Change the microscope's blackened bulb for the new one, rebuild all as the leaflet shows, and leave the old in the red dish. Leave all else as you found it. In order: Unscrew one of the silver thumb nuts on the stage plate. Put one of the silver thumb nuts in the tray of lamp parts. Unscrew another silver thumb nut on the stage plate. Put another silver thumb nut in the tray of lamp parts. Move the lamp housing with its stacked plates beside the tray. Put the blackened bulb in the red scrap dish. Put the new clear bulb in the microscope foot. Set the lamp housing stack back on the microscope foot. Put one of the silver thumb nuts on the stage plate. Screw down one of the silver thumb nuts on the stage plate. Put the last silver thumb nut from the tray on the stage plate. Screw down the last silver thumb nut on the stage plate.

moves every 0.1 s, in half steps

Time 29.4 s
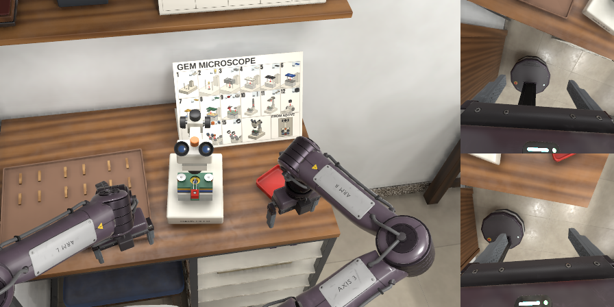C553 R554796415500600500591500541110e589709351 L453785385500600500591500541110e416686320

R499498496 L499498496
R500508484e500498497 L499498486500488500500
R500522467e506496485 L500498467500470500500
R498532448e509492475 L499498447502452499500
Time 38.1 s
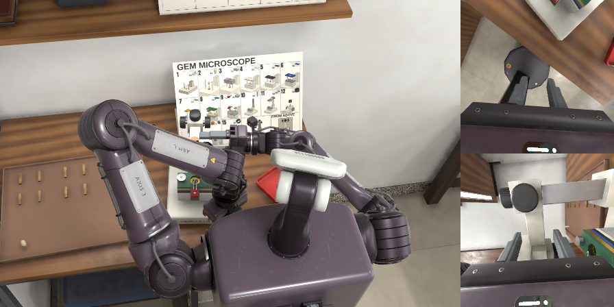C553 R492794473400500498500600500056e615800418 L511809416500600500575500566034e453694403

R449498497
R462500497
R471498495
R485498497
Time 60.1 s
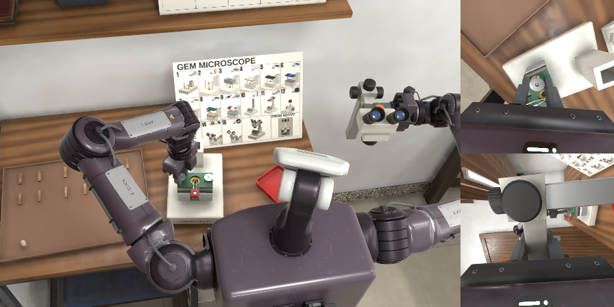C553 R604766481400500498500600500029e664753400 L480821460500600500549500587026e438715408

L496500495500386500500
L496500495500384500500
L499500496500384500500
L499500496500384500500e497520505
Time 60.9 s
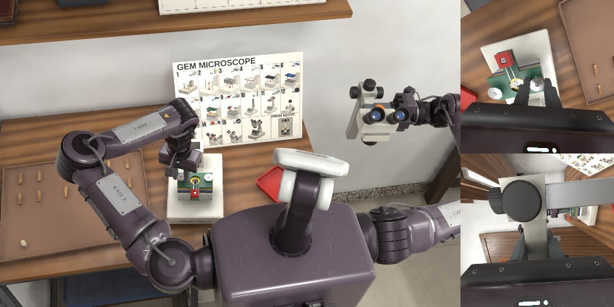C553 R604766481400500498500600500029e664753400 L481821460500600499402500520023e433726408

L496500498501384502500e508496507
L496500498501384502500
L496500498501382502500e508496507
L495500497501384502500
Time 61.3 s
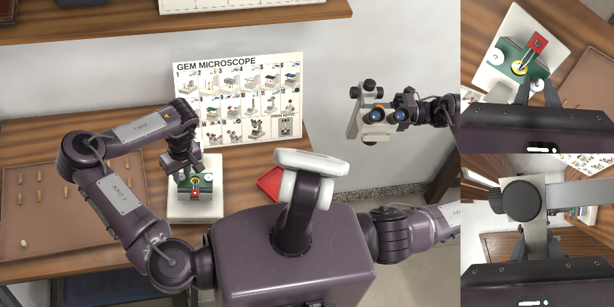C553 R604766481400500498500600500029e663753400 L481821460500600500423500436023e433726408

L495500497500384500500e504504505
L495500497500382500500e507496505
L495500497501382502500
L495500497501384502500e508498507
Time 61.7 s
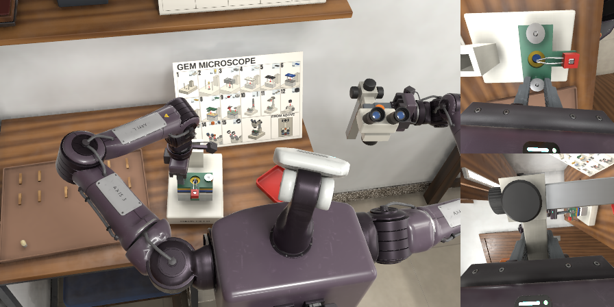C553 R604766481400500498500600500029e663753400 L481821460500600500491500400023e432727408

L493500495500384500500
L493500495500382500500e507496505
L493500495500382500500e507494505
L495500494500384500500e509500508
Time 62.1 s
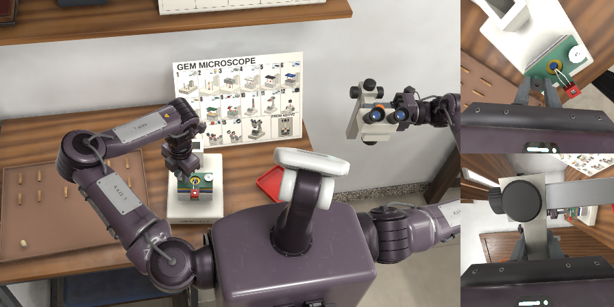C553 R604766481400500498500600500029e663753400 L481821460500600500579500439023e432726408

L495500494500384500500e508500507
L495500494500382500500e505506506
L495500494500384500500e503516508
L495500494500392500500e499520506
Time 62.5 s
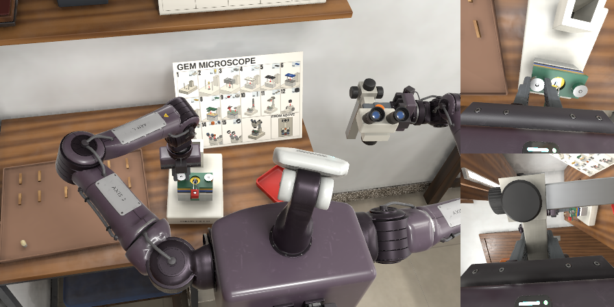C553 R603766481400500498500600500029e663753400 L481821460500600500598500522023e432727408

L497500492500432500500e502512506
L497500492500476500500
hold
hold
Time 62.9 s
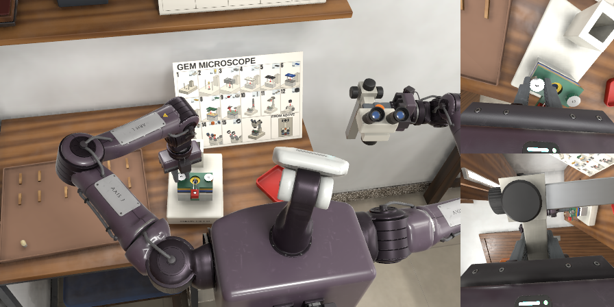C553 R604766481400500498500600500029e664753400 L480821460500600500591500541023e432729408

L497500492500512500515
L497500492500528500510
L497500492500564500500
L498498494500600500500e513484507
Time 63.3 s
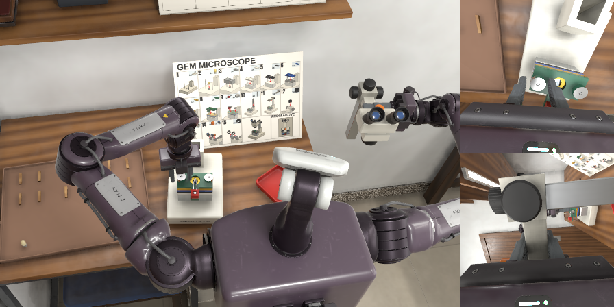C553 R603766481400500498500600500029e664753400 L480821460500600500600500507038e432728408

L498498497500614500500
L498498497500616500500e516478508
L499498496500618500500
L499498496500618500500
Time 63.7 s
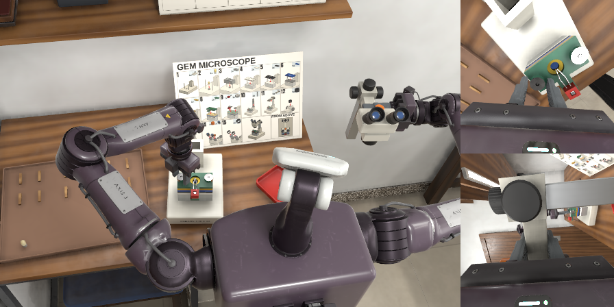C553 R603766481400500498500600500029e664753400 L480821460500600500568500427033e434723408

L498498497500616500500e515480506
L496498495500618500500
L496498495500616500500
L498498497500616500500
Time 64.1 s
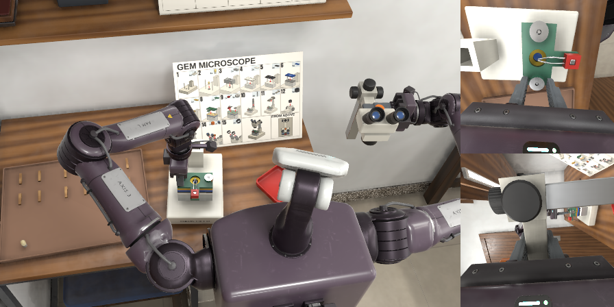C553 R603766481400500498500600500029e664753400 L480821460500600500486500401033e436719408

L498498497502618499500e509494505
L498498497502618499500e501506504
L498498494500616500500
L496498495500616500500e505504506
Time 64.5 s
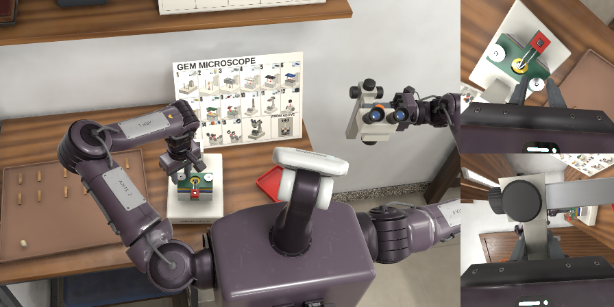C553 R603766481400500498500600500029e664753400 L480821460500600500420500440033e436718408

L498498497500618500500
L496498495500616500500e504504505
L499498496502616499500
L498500494502616499500e504506505
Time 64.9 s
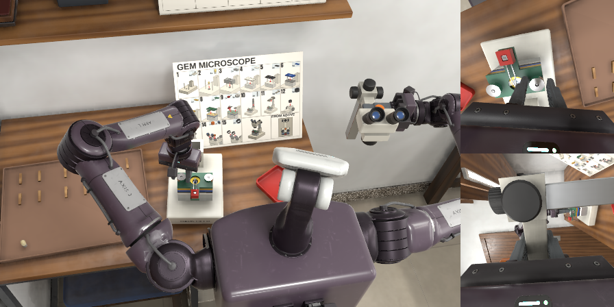C553 R604766481400500498500600500029e664753400 L480821460500600500406500535033e436718408

L496498495500618500500
L496498495500618500500e506506508
L499496498500616500500
L499500496500616500500e502506506
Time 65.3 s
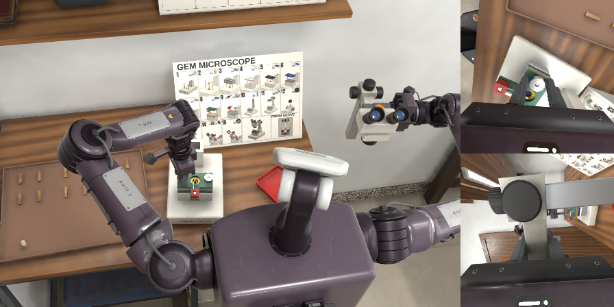C553 R603766481400500498500600500029e664753400 L480821460500600500469500595033e436718408

L498498497502618499500
L496500495500616500500
L496498495500616500500
L498498494500610500500
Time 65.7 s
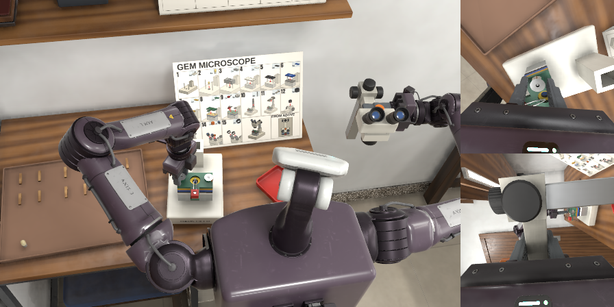C553 R603766481400500498500600500029e664753400 L480821460500600500554500584033e438715408

L499496496500568500500
hold
hold
L496500495502500499500
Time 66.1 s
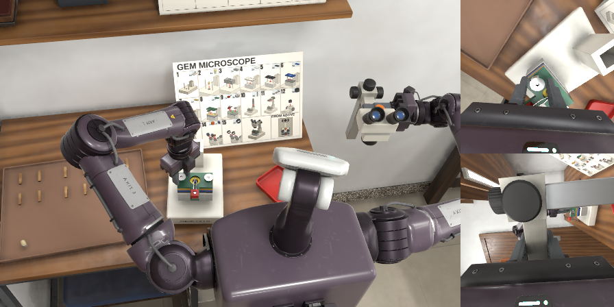C553 R604766481400500498500600500029e664753400 L480821460500600500569500572033e439713408

hold
L496498495500500500500
hold
hold
